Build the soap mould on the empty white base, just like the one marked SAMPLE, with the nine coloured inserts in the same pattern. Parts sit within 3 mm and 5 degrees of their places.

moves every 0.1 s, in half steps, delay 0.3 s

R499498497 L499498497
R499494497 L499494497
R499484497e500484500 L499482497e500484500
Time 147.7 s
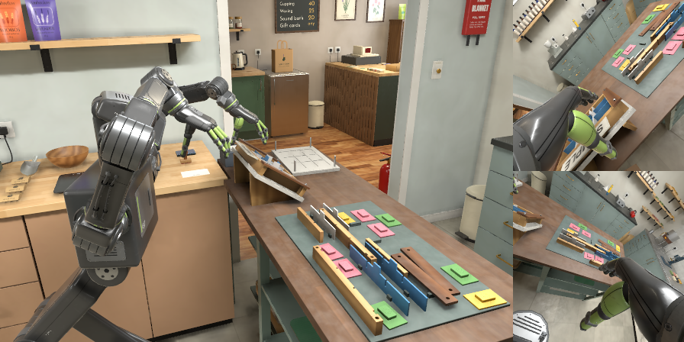C521 R462586512500600501600500502096t515488623i521606624m504606625r487607622l472604602e436556436 L489607603500600499400500497096t515512623i521394624m504394625r487393622l472396602e402578641

R498468499e500466500 L499468497e500468500
R499456497e500458500 L499454497e500458500
R499448497e499458502 L499446497e499456497
R499450497e499458502 L499450497e499458497
R498458499e500460500 L498458499e500460500
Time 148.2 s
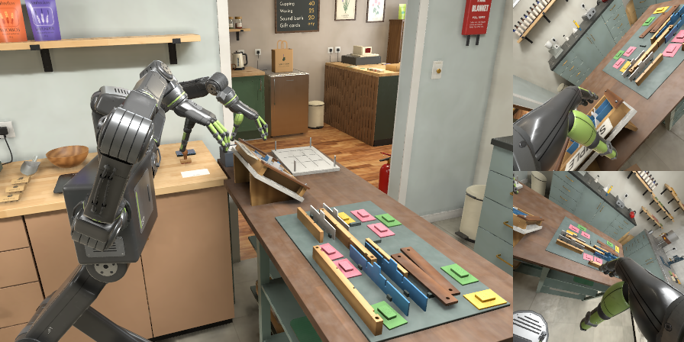C521 R462578512500600501600500502096t515488623i521606624m504606625r487607622l472604602e436550436 L489599603500600499400500497096t515512623i521394624m504394625r487393622l472396602e402572641

R499460497e502460501 L498460499e500460500
R499460497e500460500 L499458497e500460500
R499460497e500460500 L499458497e500462500
R498462496e500460500 L499460497e501462503
R497460498e500460500 L498460499e499462502
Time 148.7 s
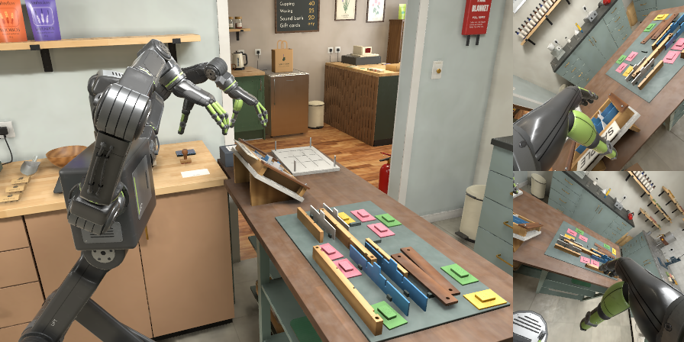C521 R462567512500600501600500502096t515488623i521606624m504606625r487607622l472604602e436538436 L489589603500600499400500497096t515512623i521394624m504394625r487393622l472396602e402560641

R498464499e502462501 L498464499e499464502
R498476499e503466499 L498476496e499472504
L498490496
hold
R498498496
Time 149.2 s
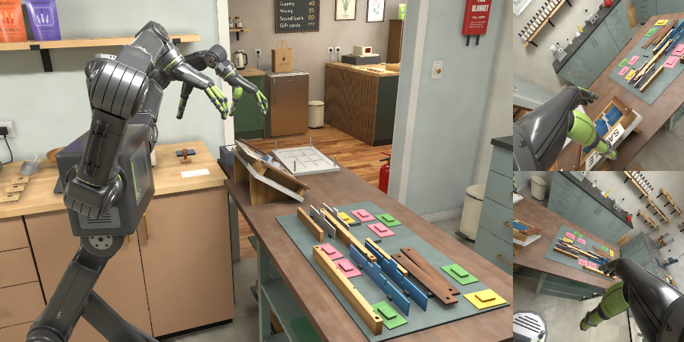C521 R462558512500600501600500502096t515488623i521606624m504606625r487607622l472604602e436528436 L489580603500600499400500497096t515512623i521394624m504394625r487393622l472396602e402550641

hold
hold
R500500486
R505504470
R511508447
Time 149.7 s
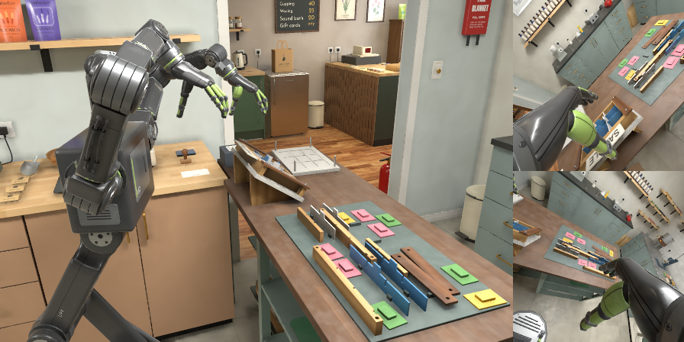C521 R462558512500600501600500502096t515488623i521606624m504606625r487607622l472604602e436528436 L489580603500600499400500497096t515512623i521394624m504394625r487393622l472396602e402550641

R518512426
R523514412
R524516406e486548423
R524518403e479552426
R523518405e479558431
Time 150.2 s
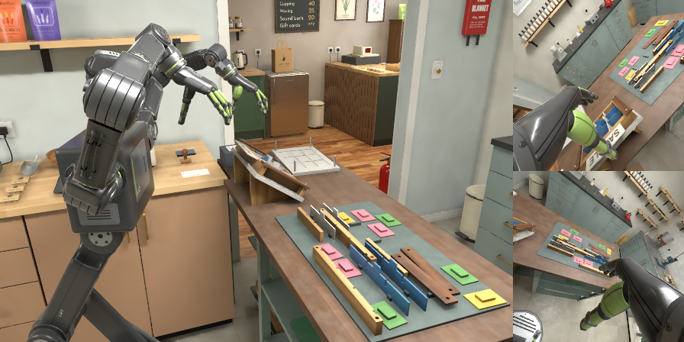C521 R467561497500600501600500502096t515488623i521606624m504606625r487607622l472604602e436536422 L489580603500600499400500497096t515512623i521394624m504394625r487393622l472396602e402550641

R524516406e477562434
R525516404e475562440
R525518404e472562445
R524518406500500500500
R523516412
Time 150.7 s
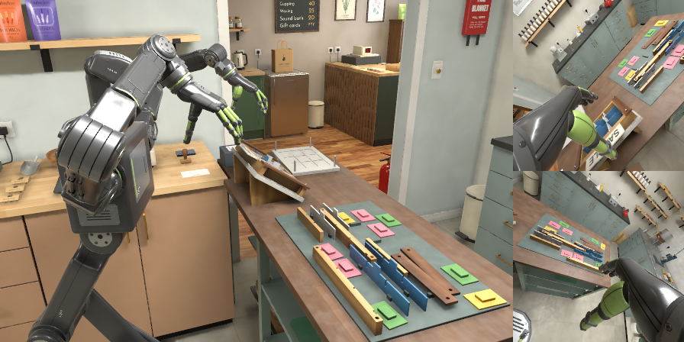C521 R474567470500600501600500502096t515488623i521606624m504606625r487607622l472604602e430552403 L489580602500600499400500497096t515512623i521394624m504394625r487393622l472396602e402550641

R519512421
R513508444
R507504468
R502500487
R499498497
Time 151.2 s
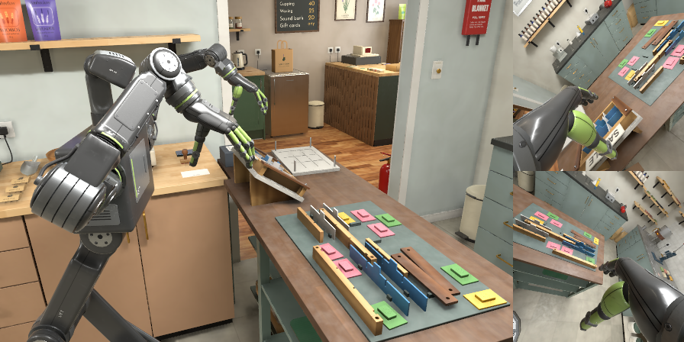C521 R480571448500600502600500502096t515488623i521606624m504606625r487607622l472604602e423566393 L489579602500600499400500497096t515512623i521394624m504394625r487393622l472396602e402550641

hold
hold
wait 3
R496496499
hold
hold
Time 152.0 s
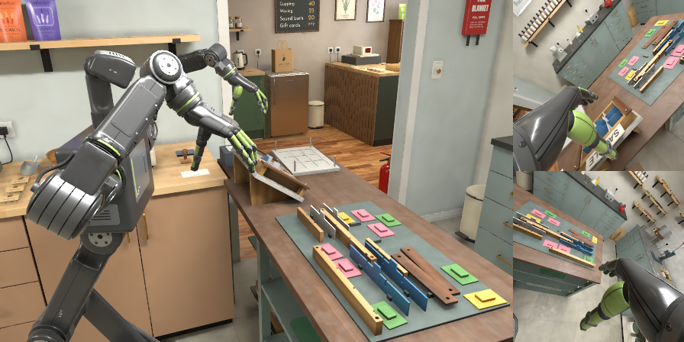C521 R481572446500600501600500502096t515488623i521606624m504606625r487607622l472604602e423567393 L489580602500600499400500497096t515512623i521394624m504394625r487393622l472396602e402550641

R497498501
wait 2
Li501500500r500508501l500501501
Li502500500m501500500r500538496l502520507
Lm502500500r502562471l505552498
Lr503552451l507561471
Li501500500r503524452l505539452
Ll502512465
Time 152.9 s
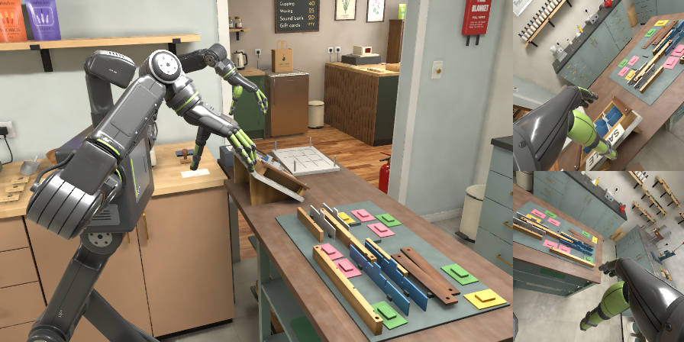C521 R480571447500600501600500502096t515488623i521606624m504606625r487607622l472604602e423567393 L489580602500600499400500497096t515512623i523395624m505394625r487421621l473410608e402550641

Ll500500484
Ll500499495
B501503496
B504511485
B508522470
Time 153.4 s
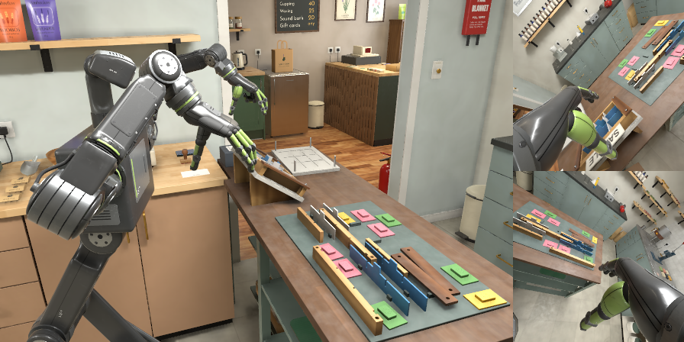C521 R480571447500600501600500502096t515488623i521606624m504606625r487607622l472604602e423567393 L489579602500600499400500497096t515512623i524395624m506394625r490460567l478462562e402550641

B513534455
B517543444
B520548436
B521551431
B522551431
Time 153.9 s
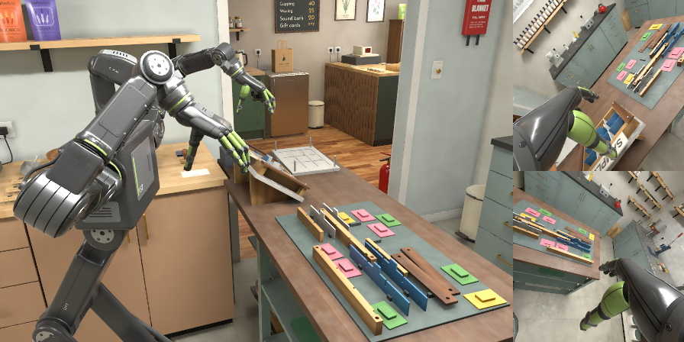C521 R475571447500600502600500491096t515488623i521606624m504606625r487607622l472604602e412566404 L501579601500600499400500508096t515512623i524395624m506394625r490460566l478461560e423551653

B520548435
B517542443
B514534453
B510524467
B505512484
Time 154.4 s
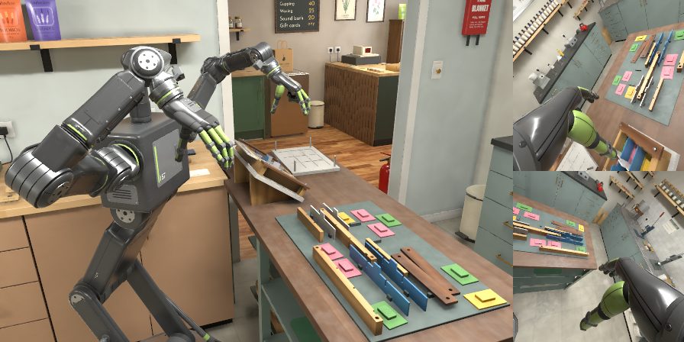C521 R469571456500600501594500467096t515488623i521606624m504606625r487607622l472604602e394567427 L532580599499600499405500533096t515512623i524395624m506394625r490460566l478461560e467550666

hold
hold
hold
hold
hold
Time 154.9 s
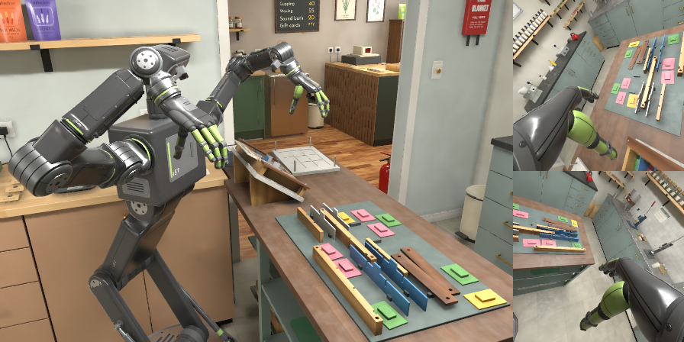C521 R466571458501600501591500459096t515488623i521606624m504606625r487607622l472604602e390568434 L541580595499600499408500540096t515512623i524395624m506394625r490460566l478461560e478550667

hold
hold
hold
hold
hold
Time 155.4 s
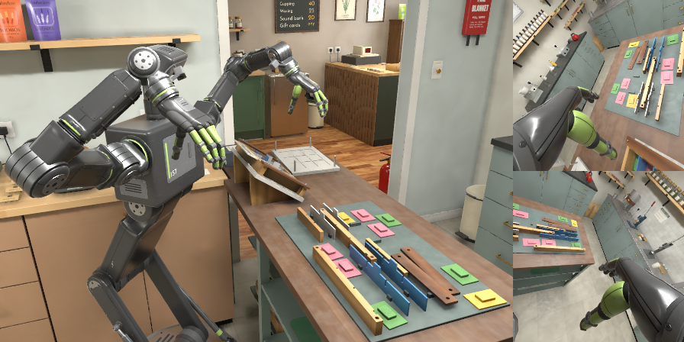C521 R466571458500600501591500459096t515488623i521606624m504606625r487607622l472604602e391567434 L541580595499600499408500540096t515512623i524395624m506394625r490460566l478461560e478550667

Le509510501
Le523526505
Le530534505
Le529534503
Le528534502
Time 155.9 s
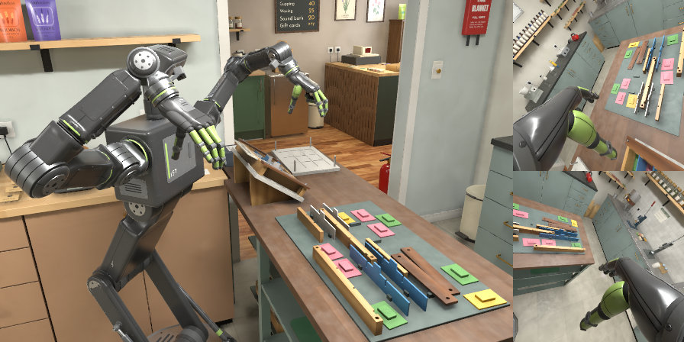C521 R466571458501600501591500459096t515488623i521606624m504606625r487607622l472604602e391567434 L540579595499600499408500540096t515512623i524395624m506394625r490460566l478461560e481553668

Le526532500
Le523528498
Le521526497
Le522526496
Le522526496
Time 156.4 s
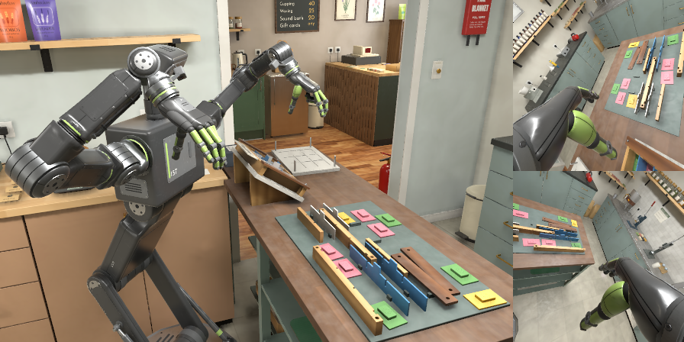C521 R466571458501600501591500459096t515488623i521606624m504606625r487607622l472604602e391567434 L541579595500600499408500540096t515512623i524395624m506394625r490460566l478461560e488562668

Le519524496
Le518520495
Le516518494
hold
hold
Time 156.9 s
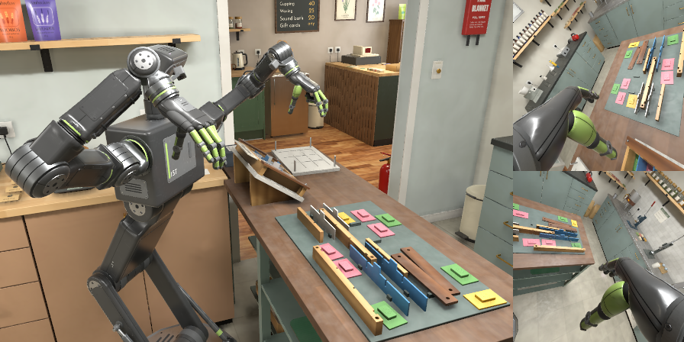C521 R466571458501600501591500459096t515488623i521606624m504606625r487607622l472604602e391567434 L541579595500600499408500540096t515512623i524395624m506394625r490460566l478461560e493568667

hold
Lt500495501i500508501m500505500
hold
Lt500495501i500507500m500505500
Lt500494500i500505500m500505500
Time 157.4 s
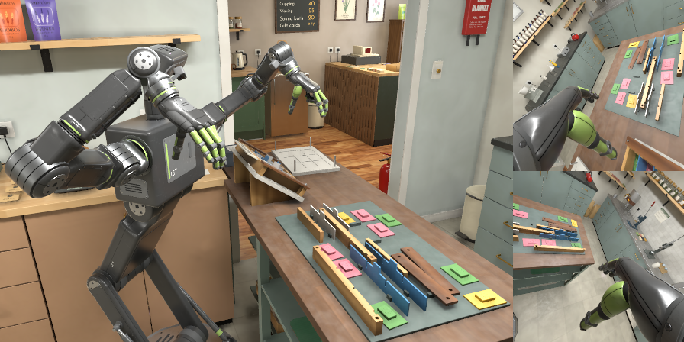C521 R466571458501600501591500459096t515488623i521606624m504606625r487607622l472604602e391567434 L541579595500600499408500540096t515511623i524397625m506395625r490460566l478461560e494570667

Lt500494500i500505500m500505500
Lt500495500i500506500m500505500
Lt500494500i500505500m500505500
Lt500494500i500505500m500505500
Lt500494500i500506500m500505500
Lt500494500i500505500m501505500
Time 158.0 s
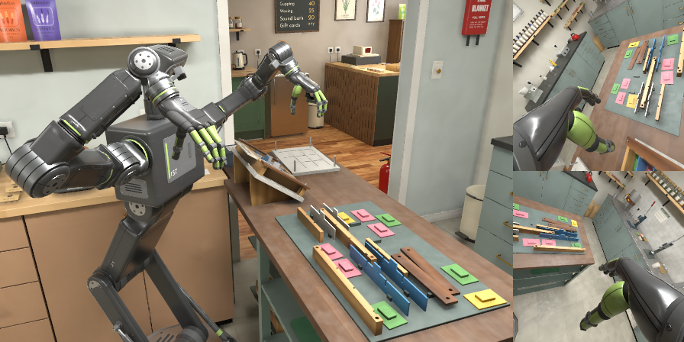C521 R466571458501600501591500459096t515488623i521606624m504606625r487607622l472604602e391567434 L541579595500600499409500540077t515500624i524410625m506405625r490460566l478461560e494570667

Lt500495500i500505500m501505500
Lt500495500i500505500m500505500
Lt500495500i500505500m500505500
Lt500495500i500505500m500505500
Lt500496500i500505500m500505500
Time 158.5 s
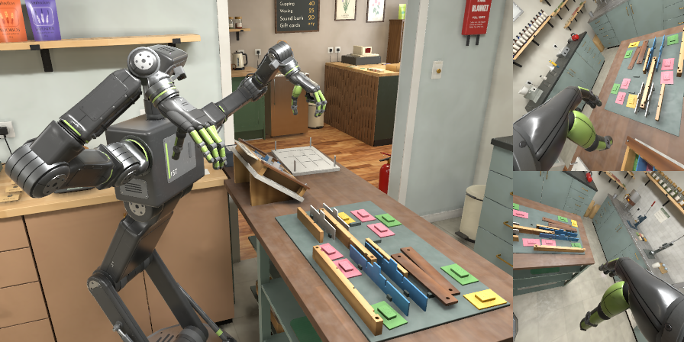C521 R466571458501600501591500459096t515488623i521606624m504606625r487607622l472604602e391567434 L541579595500600499409500540062t515492624i524417625m507413625r490460566l478461560e494570667

Lt500496500i500505500m500505500
Lt500496500i500505500m500505500
Lt500496500i500505500m500505500
Lt500496500i500505500m500505500
Lt500496500i500505500m500505500
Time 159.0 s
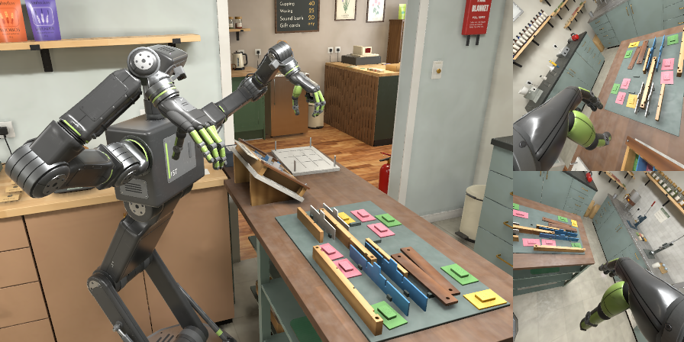C521 R466571458501600501591500459096t515488623i521606624m504606625r487607622l472604602e391567434 L541579595499600499409500540047t515485624i524426625m506420625r490460566l478461560e494570667

Lt500496500i500505500m500505500
Lt500496500i500505500m500505500
Lt500496500i500505500m500505500
Lt500496500i500505500m500505500
Lt500496500i500505500m500505500
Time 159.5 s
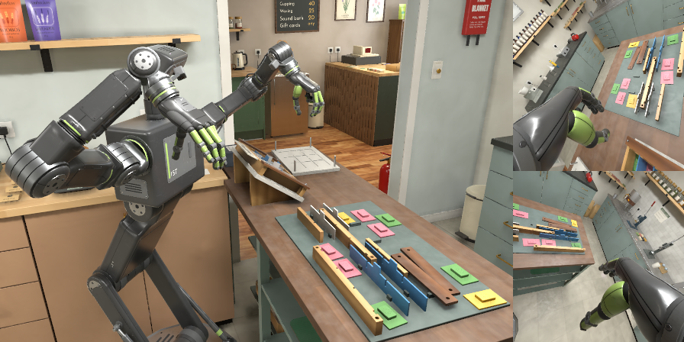C521 R466571458501600501591500459096t515488623i521606624m504606625r487607622l472604602e391567434 L541579595499600499409500540033t515479624i524434625m506429625r490460566l478461560e494570667

Lt500496500i500505500m500505500
Lt500495500i500505500m500505500
Lt500495500m500505500
Lt500495500m500505500
Lt500495500m500505500
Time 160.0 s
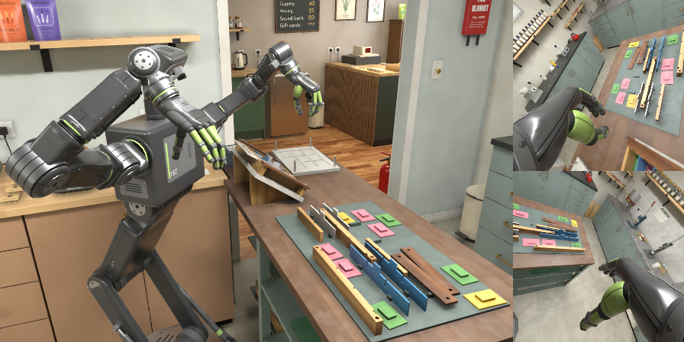C521 R466571458501600501591500459096t515488623i521606624m504606625r487607622l472604602e391567434 L541579595499600499409500540019t515473624i524441625m506437625r490460566l478461560e494570667

Lt500495500
Lt499495500
Lt500498499i500502499m500502499
Lt500499500i500501500m500501500
Lt500499500i500499500
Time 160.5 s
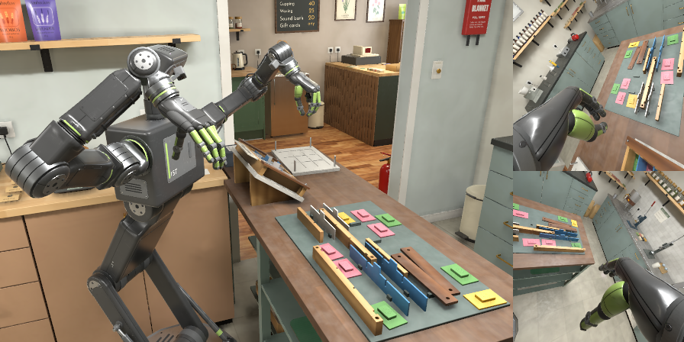C521 R466571458501600501591500459096t515488623i521606624m504606625r487607622l472604602e391567434 L541579595499600499409500540006t516465624i524444625m506444625r490460566l478461560e494570667

Li500499500m500499500
L499498504500498500500
L507498514500496500500
L521498530500494500500
L537500553500490500500
L548500573500484500500
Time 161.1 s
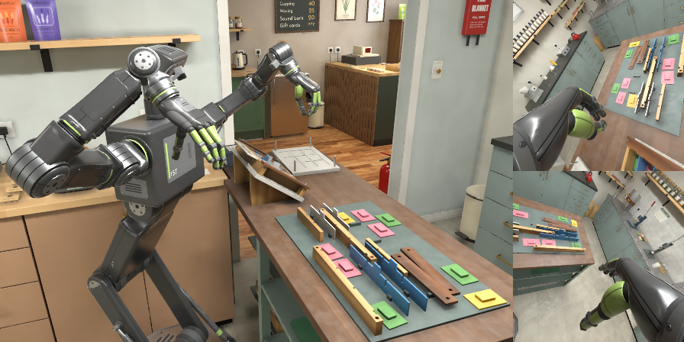C521 R466571458501600501591500459096t515488623i521606624m504606625r487607622l472604602e391567434 L542579596499600500408500539004t515463624i524444625m506444625r490460566l478461560e494570667

L551498586500482500500
L548498594500482500500e490524515
L543498598501482498500e490526515
L539498600501482498500
L534496601501482498500
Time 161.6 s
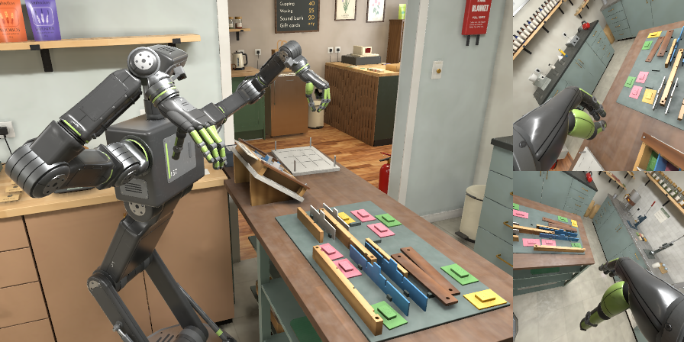C521 R466571458501600501591500459096t515488623i521606624m504606625r487607622l472604602e391567434 L554580616499600499403499526004t515463624i524444625m506444625r490460566l478461560e491575671

L527498604500482500500
L520498604500484500500
L516498606501484498500
L511498606501484498500
L506498607501484498500
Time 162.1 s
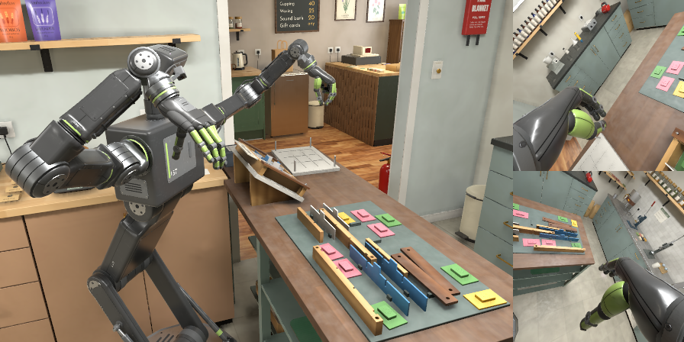C521 R466571458501600501591500459096t515488623i521606624m504606625r487607622l472604602e391567434 L564580644499600498400499510004t515463624i524444625m506444625r490460566l478461560e488579674

L500498605503484499500
L494500604502484501500
L489508603500484500500
L486520601501486498500
L482536596503486499500
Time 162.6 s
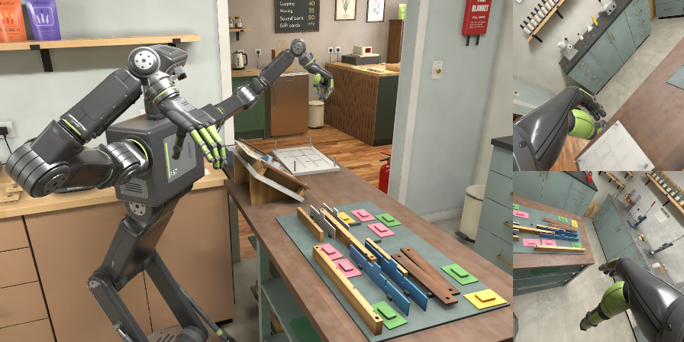C521 R466571458501600501591500459096t515488623i521606624m504606625r487607622l472604602e391567434 L565580677499600498400499493004t515463624i524444625m506444625r490460566l478461560e485580676

L480552588503488499500
L482568574501490498500
L484580561500490500500
L484590549500492500500
L483596539503494499500e460552517
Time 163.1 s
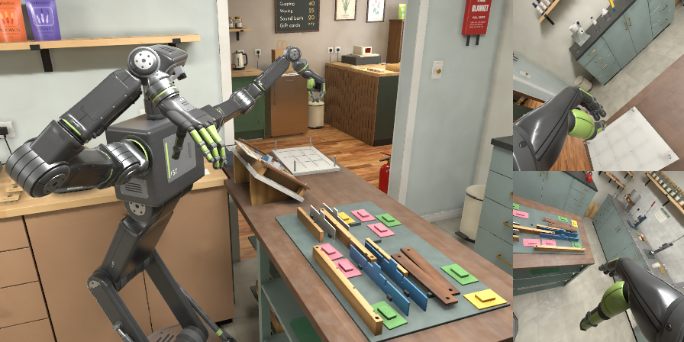C521 R466571458501600501591500459096t515488623i521606624m504606625r487607622l472604602e391567434 L561595701500600498402500482004t515463624i524444625m506444625r490460566l478461560e480589680

L487598530503496499500e457544515
L488598526500496500500
L491602518
L493604514
L493604510501498498500
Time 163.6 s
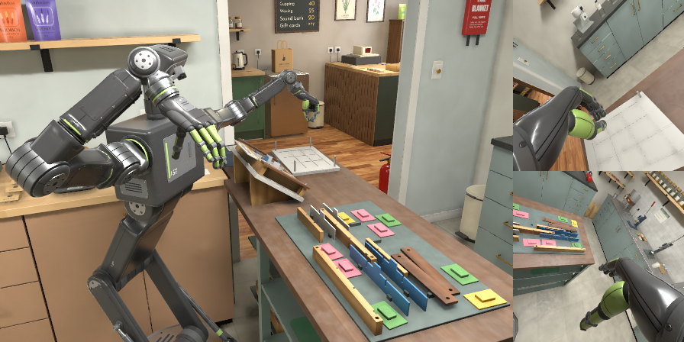C521 R466571458501600501591500459096t515488623i521606624m504606625r487607622l472604602e391567434 L558622711500600499403499477004t515463624i524444625m506444625r490460566l478461560e471602683

L496598507
L498582503e483518501
L497566501
L496556499
L498544499
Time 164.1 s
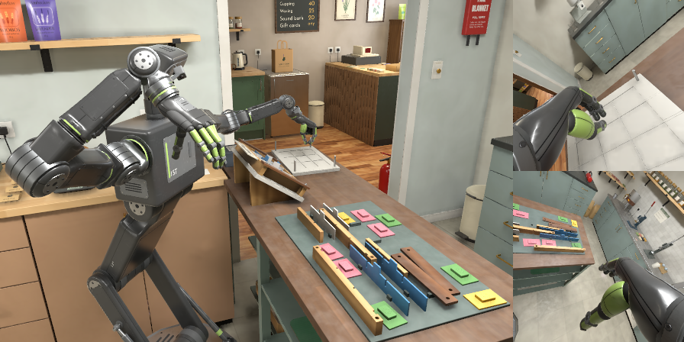C521 R466571458501600501591500459096t515488623i521606624m504606625r487607622l472604602e391567434 L558649713500600499403500476004t515463624i524444625m506444625r490460566l478461560e464610684

L498524499500500500500
hold
hold
hold
hold
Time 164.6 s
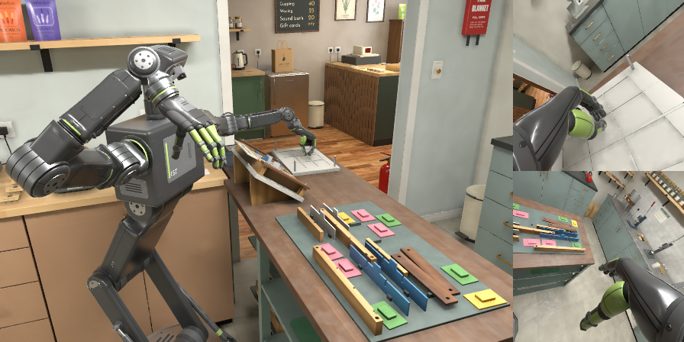C521 R466571458501600501591500459096t515488623i521606624m504606625r487607622l472604602e391567434 L557657713500600499403500476004t515463624i524444625m506444625r490460566l478461560e463613683

hold
hold
L499494497
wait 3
L498506499
L498514499
L498518499499500497500
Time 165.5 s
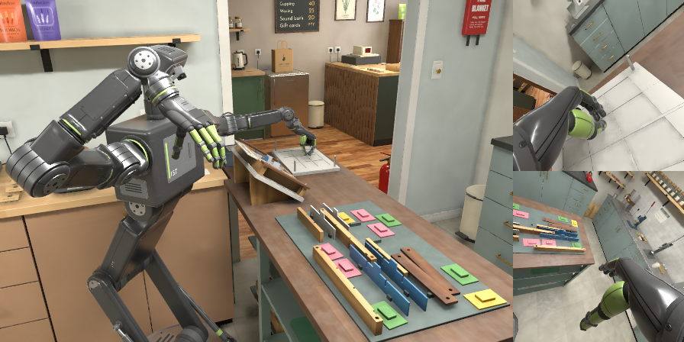C521 R466571458501600501591500459096t515488623i521606624m504606625r487607622l472604602e391567434 L557657713500600499403500476004t515463624i524444625m506444625r490460566l478461560e463613683

L500516500
L498510499
L499500497
hold
hold
